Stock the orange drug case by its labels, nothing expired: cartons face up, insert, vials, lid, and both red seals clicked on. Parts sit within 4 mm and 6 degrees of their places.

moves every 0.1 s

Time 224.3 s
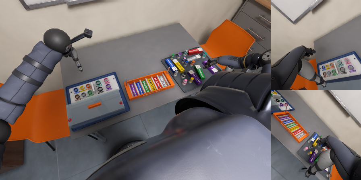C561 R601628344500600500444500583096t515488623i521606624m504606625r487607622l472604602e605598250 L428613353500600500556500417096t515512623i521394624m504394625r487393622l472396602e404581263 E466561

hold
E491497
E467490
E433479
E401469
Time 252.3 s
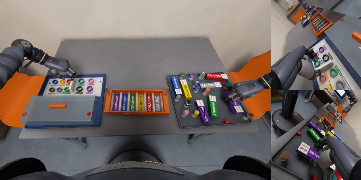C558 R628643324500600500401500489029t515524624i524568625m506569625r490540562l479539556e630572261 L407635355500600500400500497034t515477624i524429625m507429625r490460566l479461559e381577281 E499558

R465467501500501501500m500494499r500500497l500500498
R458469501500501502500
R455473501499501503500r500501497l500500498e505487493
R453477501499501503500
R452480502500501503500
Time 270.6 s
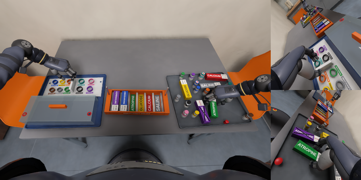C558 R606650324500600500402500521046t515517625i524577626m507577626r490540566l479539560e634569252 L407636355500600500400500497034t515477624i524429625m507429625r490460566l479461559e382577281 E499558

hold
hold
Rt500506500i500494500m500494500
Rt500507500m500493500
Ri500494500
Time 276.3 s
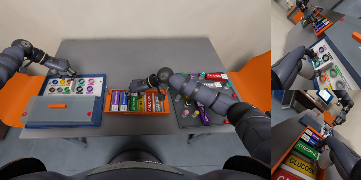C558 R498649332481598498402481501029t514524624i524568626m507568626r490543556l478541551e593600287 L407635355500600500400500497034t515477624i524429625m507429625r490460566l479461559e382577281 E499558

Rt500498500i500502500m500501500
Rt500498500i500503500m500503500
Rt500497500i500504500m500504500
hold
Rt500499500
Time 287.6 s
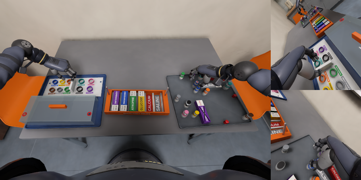C558 R582632346495600503453495588038t515520624i523573625m507573626r490540566l479539560e633568256 L407636355500600500400500497034t515477624i524429625m507429625r490460566l479461559e382577281 E499558

R546513512498519497500
R546512512498519498500
R546512512498519498500
R543510511499517498500
R538507510499515498500
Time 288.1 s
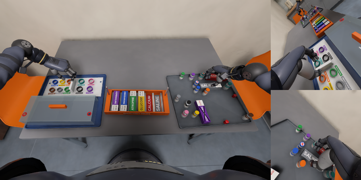C558 R607638352499600501485499599038t515520624i523573625m507573626r490540566l479539560e634568255 L407636355500600500400500497034t515477624i524429625m507429625r490460566l479461559e382577281 E499558

R527504507499511498500
R512501504500506499500
hold
hold
hold
hold
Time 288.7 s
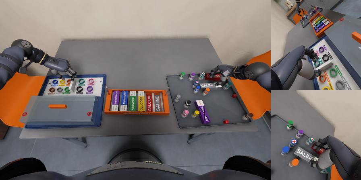C558 R612639354500600500493500600038t515520624i523573625m507573626r490540566l479539560e633569255 L407636355500600500400500497034t515477624i524429625m507429625r490460566l479461559e382577281 E499558

R500512498t500496500i500504500m500504500
R500523497499499500500
R500523498
R500517500
R500513500
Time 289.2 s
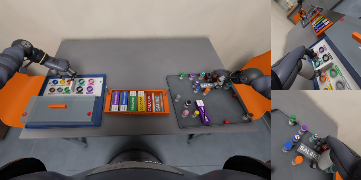C558 R612648353500600499492501600046t514516624i523577625m507577626r490540566l479539560e632573256 L407636355500600500400500497034t515477624i524429625m507429625r490460566l479461559e382577281 E499558

R500510500e499502502
hold
R500501500
hold
hold
Rt501506500i500496500m500495500
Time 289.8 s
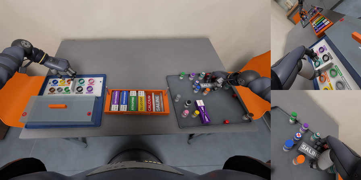C558 R612650353500600500493500600046t514516624i523577625m507577626r490540566l479539560e631573257 L407635355500600500400500497034t515477624i524429625m507429625r490460566l479461559e382577281 E499558

Rm500494500
Rt500506500i500496500m500494500
Rt500505500i500496500m500494500
Rt500504500i500496500m500494500
Rt500501500i500496500m500499499
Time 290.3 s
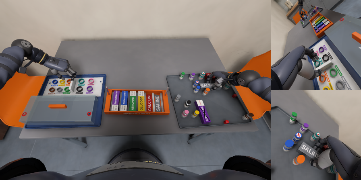C558 R612650353500600500492500600032t515523625i523571625m507569626r490540566l479539560e631573257 L407635355500600500400500497034t515477624i524429625m507429625r490460566l479461559e382577281 E499558

Rt500499500i500496500m500500499
Rt500501499i500501500m500498499
Rt500507499i500499500m500495499l500500499
Rt501512498i500498500m500494499r500500497l500500498
R500498500t501514497i500495499m499493498l501500497
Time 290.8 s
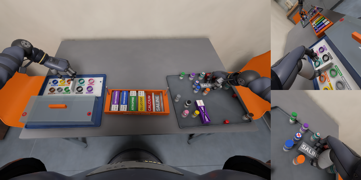C558 R612650353500600499492501600030t515524624i524570626m507569626r490540564l479539558e631573257 L407635355500600500400500497034t515477624i524429625m507429625r490460566l479461559e382577281 E499558

R500490500r500500497
R499480500i499494498m499492497r500500497l501500497
R494467498500497499500r500500497
R486457496500493499500r500500497l500500498
R477455493499488498500i500495499m500493498r500500497l500500498
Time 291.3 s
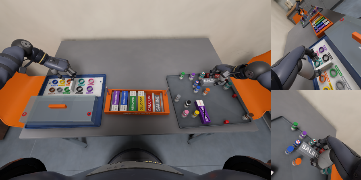C558 R608634352501600500486501599029t515524624i523569625m506568625r490540560l479539555e634567255 L407635355500600500400500497034t515477624i524429625m507429625r490460566l479461559e382577281 E499558

R470459490498484498500
R466465490498482498500r500501497l500501498
R465470489497482498500
R464474489497482499500
R464477489498482499500t500512498r499501499l500501499
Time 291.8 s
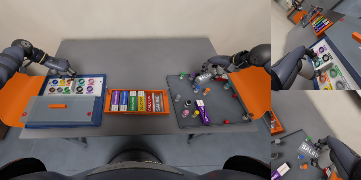C558 R589617346506600497454506589029t515524624i524569625m506568625r491541557l479540552e635563256 L407635355500600500400500497034t515477624i524429625m507429625r490460566l479461559e382577281 E499558

R464480489498482498500
R465482489498482498500
R465484489498482498500i499495499r500501499l500501499
R465487489497482498500
R464490489497482498500
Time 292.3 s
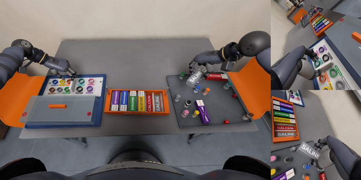C558 R570609340511599496428511568029t515524625i523569625m506568625r490542556l478542551e632566263 L407635355500600500400500497034t515477624i524429625m507429625r490460566l479461559e382577281 E499558

R464492489498482498500e489506522
R464494489498482498500
R465496489498482498500
R465500489497482499500
R465504488497482499500
